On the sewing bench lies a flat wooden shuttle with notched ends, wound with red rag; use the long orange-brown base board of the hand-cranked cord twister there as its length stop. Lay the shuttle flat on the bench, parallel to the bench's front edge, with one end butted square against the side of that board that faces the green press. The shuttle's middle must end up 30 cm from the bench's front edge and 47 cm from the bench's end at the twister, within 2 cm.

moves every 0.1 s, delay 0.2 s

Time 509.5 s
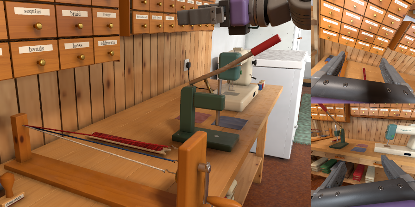C515 R707565532404507528526474593094e767493485 L522494418416507554553485584094e626440398

hold
L497504505499500499500
L492510514498500497496
L486517523496500494500
L482522529494499493494
L479526534494499492500
L478530537493500491497
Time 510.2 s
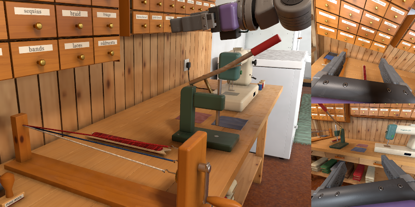C515 R707565532404507528526474593094e767493485 L518499425417514553552486584087e623440398

L477532539492500490500
L477533538492499490500
L478534537493499491500
L479535535493499491495
L484528528494500493500
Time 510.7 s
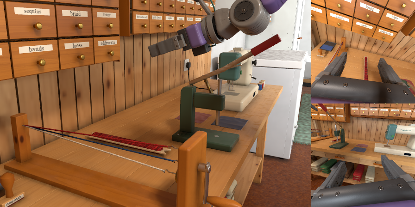C515 R707565532404507528526474593094e767493485 L505518447421537549548489587084e602445400

L491517516497500496500
L496508507499500498500
L497507505499500498500
L496507505499500498500e494503507
L496507506498500498500e496502511
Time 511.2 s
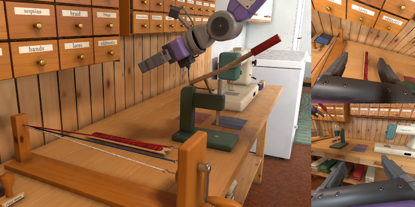C515 R707565532404507528526474593094e767493485 L500527456424546546547490587079e592449401

L497506508e497502512
L497506507499500499500e496502511
L496507505499499498500e496502510
L496506505498499498500e496502510
L497506506e496503509
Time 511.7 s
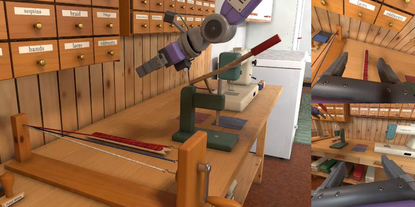C515 R707565532404507528526474593094e767493485 L497531459426550545547490588079e589451407

L494511510498500498497e492506514
L488525519496500494497e484513528
L484536529494500492500e479520541
L483541531493500492500e479525544
L483541529493499492497e479529540
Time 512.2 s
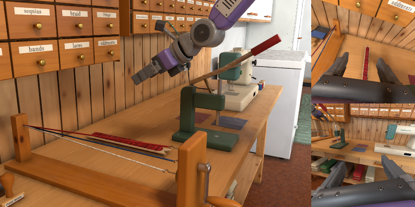C515 R707565532404507528526474593094e767493485 L493539466429557542546492588076e585454414

L484541527494499491500e478532532
L485542526494500491500
L485543524494500492500
L486544523494499493496
L487544522494499493500e474547508
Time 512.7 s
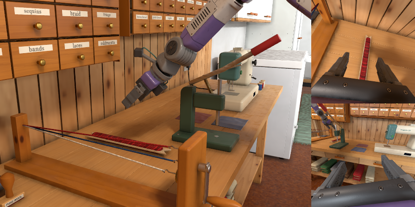C515 R707565532404507528526474593094e767493485 L484564482440573533545496589073e570474434

L489543521494500493500
L489537515495500494500
L493530512497500495500
L495522508498500497500
L497514506499500498500
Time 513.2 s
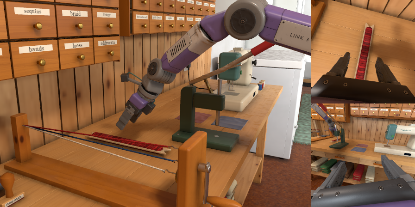C515 R707565532404507528526474593094e767493485 L478585492450583525544500590069e559499438

hold
hold
L500500500
hold
L499503501500501500500
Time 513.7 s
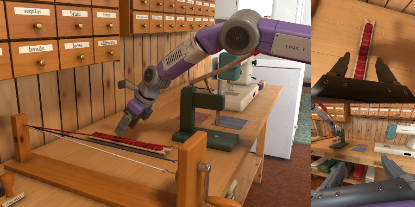C515 R707565532404507528526474593094e767493485 L477589494451584524544500590069e558504439

L496508503500503500500
L495513503500504500500
L496515501
L498515501
L500514501
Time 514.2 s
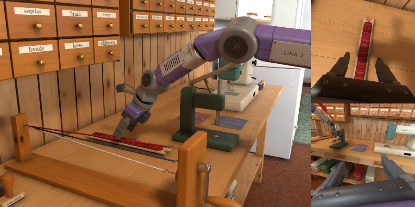C515 R707565532404507528526474593094e767493485 L476594495452584526547500588069e557510439

L500513500
L500510500
L500506500
L500503500
hold
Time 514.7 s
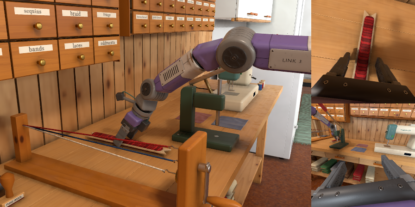C515 R707565532404507528526474593094e767493485 L476600495452584526547500588069e556515440

hold
L500499500500500500460
L500499500500500500460
L500500500500500500460
hold
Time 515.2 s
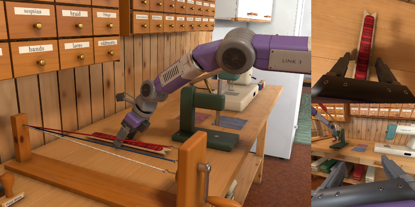C515 R707565532404507528526474593094e767493485 L476600495452584526547500588069e556515440

L500500500500500500460
L500500500500500500460
L500500500500500500490
L500500500500500500490
L500500500500500500490
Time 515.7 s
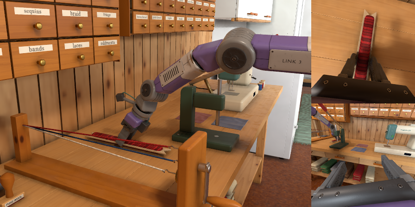C515 R707565532404507528526474593094e767493485 L476600495452584526547500588039e556515440

hold
hold
hold
hold
L502493499500504500500
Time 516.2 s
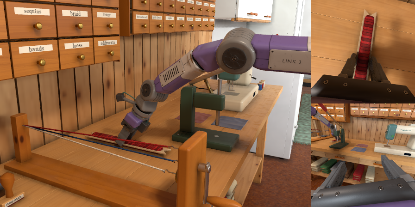C515 R707565532404507528526474593094e767493485 L476600495452584526547500588039e556515440

L504487497499509501500
L504484494499512501500
L506486494499515501500
L506490494499517501500
L507495494499518501500
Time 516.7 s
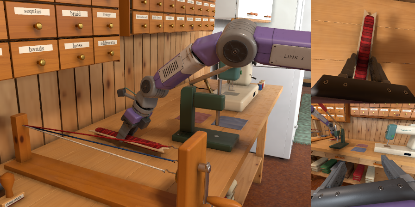C515 R707565532404507528526474593094e767493485 L478594493456584532562502579039e554509432

L507498493499519501500
L507498493499519502500
L507498493499519502500
L508498494499519502500
L508499493499518502500
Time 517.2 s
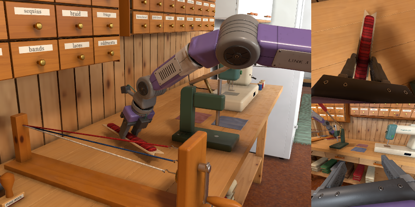C515 R707565532404507528526474593094e767493485 L481592489467583544585506553039e551509419

L507499493499518502500
L507499493499519502500
L508500493500519502500
L509501493500519502500
L509501493500519502500
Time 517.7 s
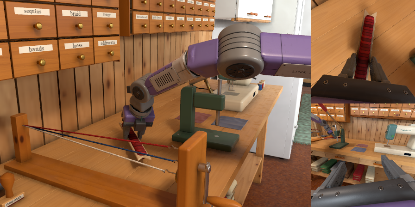C515 R707565532404507528526474593094e767493485 L486592486480583552597510520039e549515409

L508501493500519502500
L508502493500518502500e500510496
L508502492500518502500e500507498
L509501492500519502500
L509502492500519502500
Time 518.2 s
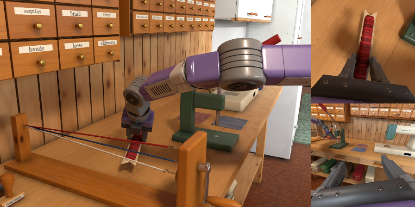C515 R707565532404507528526474593094e767493485 L490593482496583556598514486039e549521405

L508504492500518502500
L506509493500515502500
L505513494500512501500
L502512496500508500500
L501508497500505500500
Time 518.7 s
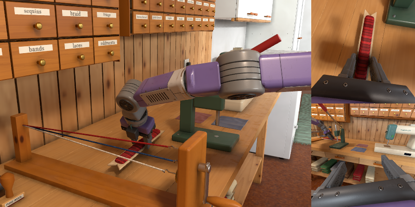C515 R707565532404507528526474593094e767493485 L494597478511583555589517457039e549527408

hold
hold
L499500500
hold
hold
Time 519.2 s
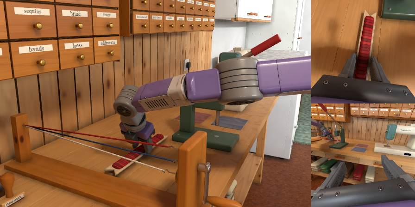C515 R707565532404507528526474593094e767493485 L494599477513583555587517453039e550530410

hold
L499500498
L498500496
L497501495
L497501495
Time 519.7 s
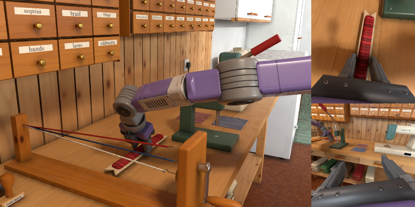C515 R707565532404507528526474593094e767493485 L494599476513583555587517453039e550530410

L498501495
L498500495
L497500495
L497500496
hold
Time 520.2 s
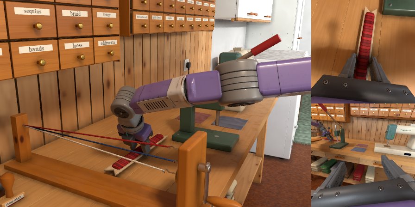C515 R707565532404507528526474593094e767493485 L493599474513583555587517453039e550530409

hold
hold
L499501498
L498501497
L498501496
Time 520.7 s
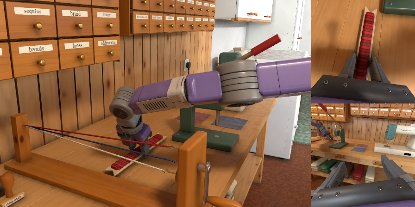C515 R707565532404507528526474593094e767493485 L492599473513583555587517453039e550531410

L498501496
L497501495
L500500500500500500500
hold
hold
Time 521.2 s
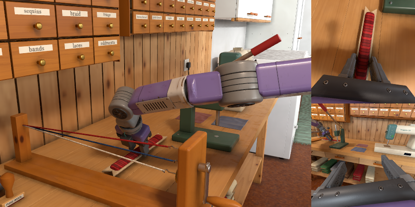C515 R707565532404507528526475593094e767493485 L492599472513583555587517453039e550531410

hold
hold
hold
L499501500500500500521
hold
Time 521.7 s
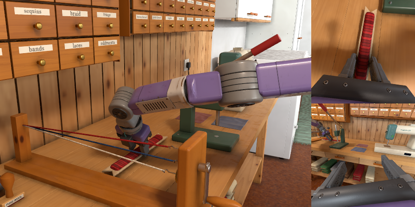C515 R707565532404507528526474593094e767493485 L492599472514583555587517453039e550531410

hold
hold
hold
hold
L500499500
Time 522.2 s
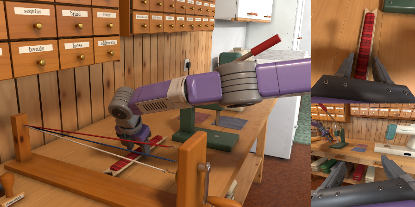C515 R707565532404507528526474593094e767493485 L491599472514583554587517453060e550532411

L501495499
L501489498
L502481497
L502474495
L501466492
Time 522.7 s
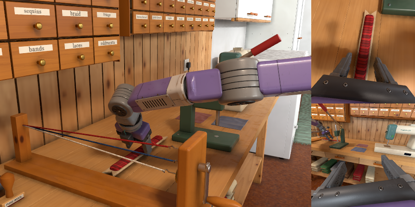C515 R707565532404507528526474593094e767493485 L492595471514583555587517453060e549528407

L500461489
L499461488
L499466489
L499474492
L499481495e502493494
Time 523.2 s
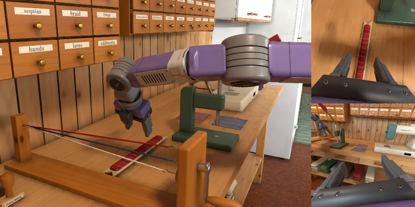C515 R707565532404507528526474593094e767493485 L492575466513583555587517453060e549515399

L499489497e502498495
hold
L500500500500500500500
hold
L500500500
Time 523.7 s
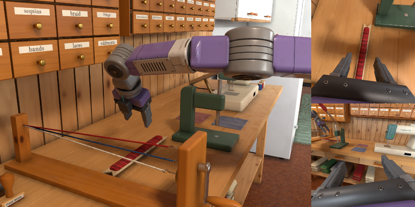C515 R707565532404507528526474593094e767493485 L492570464513583555587517453060e550513397

hold
hold
hold
hold
hold
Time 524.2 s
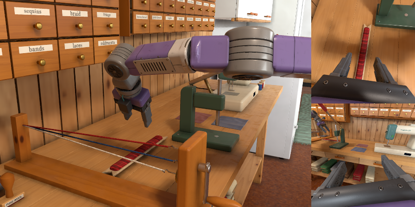C515 R707565532404507528526474593094e767493485 L492570464513583555587517453060e550513397

hold
hold
hold
hold
hold
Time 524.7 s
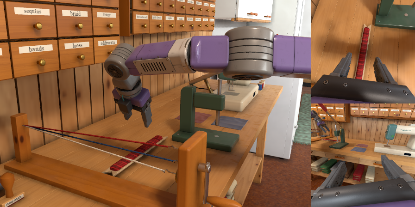C515 R707565532404507528526474593094e767493485 L492570464513583555587517453060e550513397

hold
hold
hold
hold
hold
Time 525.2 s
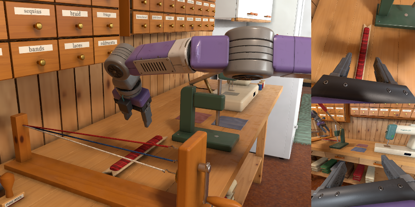C515 R707565532404507528526474593094e767493485 L492570464513583555587517453060e550513397

done
